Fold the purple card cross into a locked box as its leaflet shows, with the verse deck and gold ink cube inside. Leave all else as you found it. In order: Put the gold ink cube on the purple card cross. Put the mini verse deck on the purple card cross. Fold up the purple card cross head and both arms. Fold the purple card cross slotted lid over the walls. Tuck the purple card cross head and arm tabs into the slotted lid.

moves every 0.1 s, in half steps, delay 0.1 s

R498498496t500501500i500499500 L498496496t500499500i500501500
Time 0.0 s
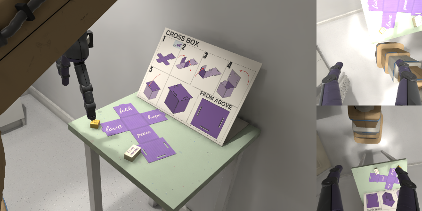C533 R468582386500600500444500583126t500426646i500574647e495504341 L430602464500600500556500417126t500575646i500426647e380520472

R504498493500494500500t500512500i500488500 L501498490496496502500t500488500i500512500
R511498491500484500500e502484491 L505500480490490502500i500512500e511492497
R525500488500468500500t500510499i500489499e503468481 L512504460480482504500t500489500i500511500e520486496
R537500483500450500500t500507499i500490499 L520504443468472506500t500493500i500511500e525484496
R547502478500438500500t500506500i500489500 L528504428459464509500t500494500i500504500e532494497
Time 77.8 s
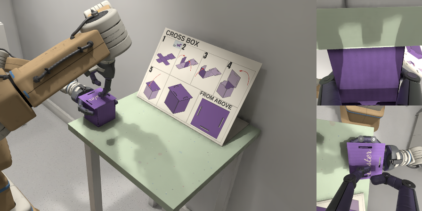C533 R462635477480596518428473564000t500496648i500511608e480557410 L466647470575500434566500575087t500552646i500448645e358627506

Rt500501500 Li500501502
Rt500501499
R497500497t500502499 Li500503502
R497498497t500502499 Li500505502
R497494497 L498498496i500506502
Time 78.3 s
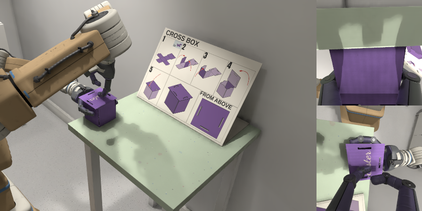C533 R462636477480596518428474564000t500498647i500511608e480557410 L466647470575500434566500575087t500552646i500448647e358627507

Rt500502500 Li500506501
R499496499t500501500 Lt500499500i500503500
L499496499i500499499
Li500495498
R497502497t500500499 Lt500498499i500492497
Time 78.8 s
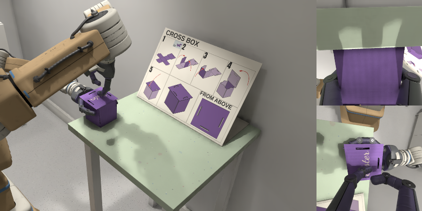C533 R462635477480596518428473564000t500500647i500511608e479557410 L466647470575500434566500575082t500551646i500452647e358627506

R497504497 Li500491497
R499506499 Lt500499500i500498500
R500508497 Lt500501500i500502501
R500508497 Lt500502502i500504502
R498508496t500499501 Li500503501
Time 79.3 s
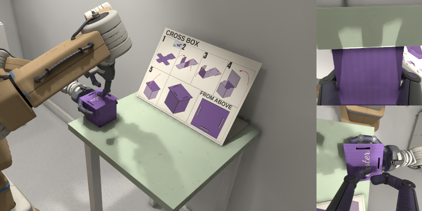C533 R462637477480596518428473564000t500502645i500511608e480558410 L466647470575500434566500575087t500551646i500447646e358627506

R498508496 Lt500502501i500503501
Li500504501
Rt500496503 Lt500499499i500505501
Lt500499499
Rt500495504 Lt500500499i500503501
Rt500494504 Lt500499499i500501501
Rt500493505
Rt500492505
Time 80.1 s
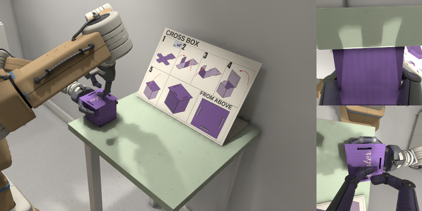C533 R462637477480596518428473564000t500504644i500511608e480558410 L466647470575500434566500575084t500552645i500451648e358627506

Rt500491506
Rt500490506 L500498497
R496508499t500489506 L503498497
L504498496
Rt500488506 L504496496
Rt500488506 L504496496t500499502i500497498
Rt500487506 L505496494t500498502i500496497
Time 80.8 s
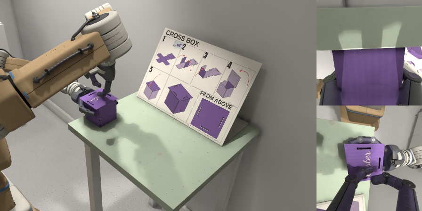C533 R462637477480596518428473564000t500503645i500511608e480558410 L466647470575500434566501575084t500552645i500450648e358627506

Rt500487506 Lt500497503i500495497
Rt500486506 L504496493
R497512497 L502496491t500499500i500501500
Rt500486506 Lt500500498i500505502
hold
Rt500486507
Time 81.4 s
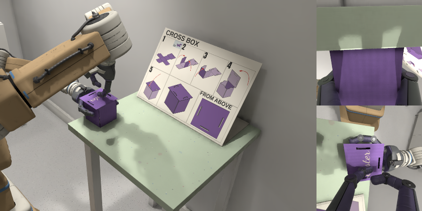C533 R462637477480596518428473563000t500502645i500511608e480558410 L467647470575500434566500575087t500550647i500446645e359627506

Rt500486507
Rt500485507
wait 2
L500496494t500497501i500508501
Rt500484507 L497496497t500495501i500511501
Lt500495500
Lt500495500i500505500
L500496497
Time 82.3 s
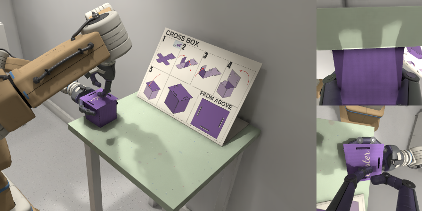C533 R462637477480596518428473563000t500501645i500511608e480558410 L466647470575500434566500575078t500549646i500454647e358627506

hold
hold
Rt500483507
hold
hold
R498514496
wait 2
R497506497
R496500499
R493494499t500484507
R494492497
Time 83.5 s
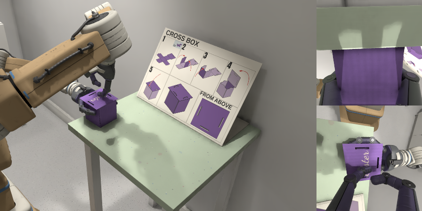C533 R462636478480596518428473563000t500498646i500511608e480558410 L466647470575500434566501575078t500549646i500454647e358627506

R497496497499500499500 Lt500495500i500505500
R498500496 Lt500491500i500511500
Rt500492503 Lt500490499i500512499
Rt500493503 Lt500489499i500514499
Rt500495502 Lt500488499i500515499
Rt500496502 Lt500487499i500517499
Rt500497501
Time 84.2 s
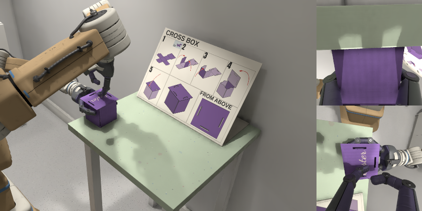C533 R461635478480596518427474563001t500493650i500511608e479557410 L466647470575500434566500575075t500547646i500455646e358627506

Rt500498501
Rt500499500
R496498499t500501500
R494496500t500501499
R493496502t500502499
R493496502t500503498
Rt500504498
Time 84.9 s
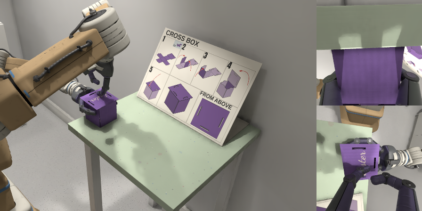C533 R461635478480597517427474564000t500496648i500511608e478557411 L466647470575500434566500575075t500547646i500455646e358627506

Rt500504498
Rt500503498
Rt500502499
hold
hold
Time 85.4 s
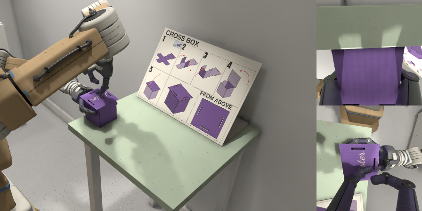C533 R460635478480597517427474564000t500500646i500511608e478556411 L466647470575500434566500575075t500547646i500455646e358627506

R510498501500496500500
R520498505500494500500
R529498507t500499500
R530500509
R527500506
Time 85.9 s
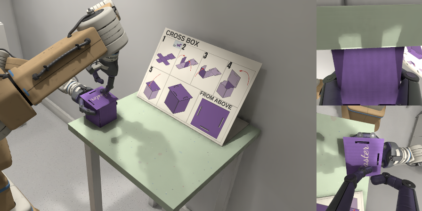C533 R465635480480596517426474562000t500500646i500511608e477557412 L466647470575500434566500575075t500547646i500455646e358627506

R520502505
R511504502t500500501
R503508500
R500508497
R498506496
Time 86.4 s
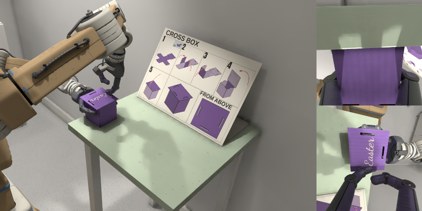C533 R469636481480596517426474562000t500502645i500511608e476558414 L466647470575500434566501575075t500547646i500455646e358627506

Rt500497501
Rt500496502
Rt500495503
Rt500495503
Rt500494503 Lt500507500i500492500
Lt500510499i500488500
Rt500493503 Lt500510499i500485499
Rt500493504 Lt500510498i500485497
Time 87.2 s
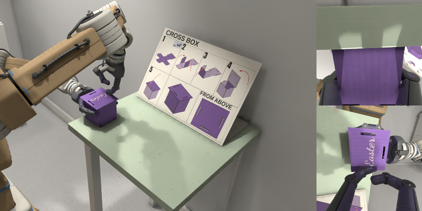C533 R469636481480596517426474562000t500502645i500511608e477558414 L466647470575500434566501575085t500552646i500450647e358627506

Rt500493504 Lt500503500i500497499
R497504497t500492504 Lt500497501i500505501
Rt500492504 Lt500494501i500509501
Lt500490501i500507501
Rt500491504 Lt500490501i500507501
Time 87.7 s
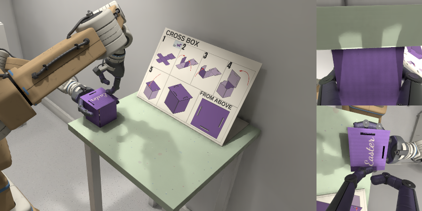C533 R469636481480596517426473562000t500502645i500511608e477558414 L466647470575500434566500575093t500555646i500445646e358627506

Lt500490501i500507501
Rt500491505 Lt500493500i500508501
Rt500491505 Lt500497500
Rt500490505 Lt500503499i500502500
Lt500509499i500498500
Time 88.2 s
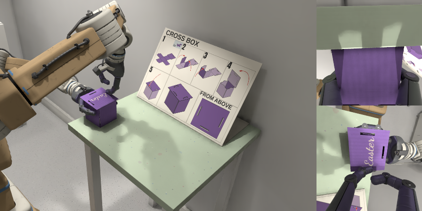C533 R469636481480596517426473562000t500501646i500511608e476558414 L466647470575500434566500575078t500548646i500453647e358627506

Lt500511498i500494499
L500498497t500511499i500490499
L501498496t500505500i500489499
Rt500489505 Lt500497501i500492499
Lt500493501i500502500
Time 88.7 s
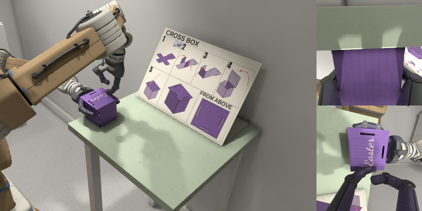C533 R469636481480596517426473562000t500501646i500511608e476558414 L466647470575500434566501575100t500561645i500444646e358627506

Lt500488501i500506500
Lt500489501i500507501
Rt500489505 Lt500490501
Rt500488505 Lt500494500
Lt500498499i500502500
